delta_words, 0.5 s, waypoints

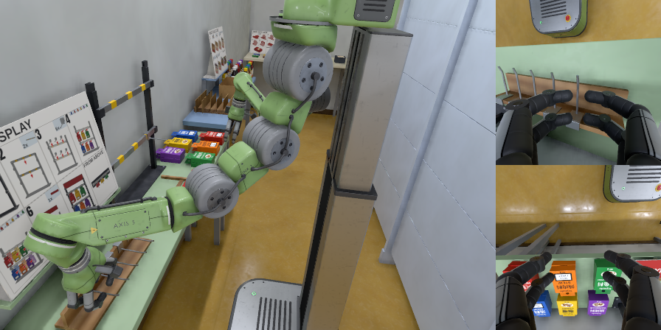R -43 577 1381, -17 99 2, -13 0 -99, 79, tips 18 -48 147, 18 47 147, -18 47 147, -18 -47 147. L -317 638 538, 4 94 33, -15 34 -93, 15, tips 18 15 131, 18 -15 131, -18 -16 131, -18 15 131. Base. Camera 698, 3 47 88, 100 -6 0

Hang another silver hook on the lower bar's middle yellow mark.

R right 0 open 1t500500500i500501499m500501499r500500500 L right 1 down 30 away 12 cw 1 close 1i500500500m500500500r500500500 B500500500
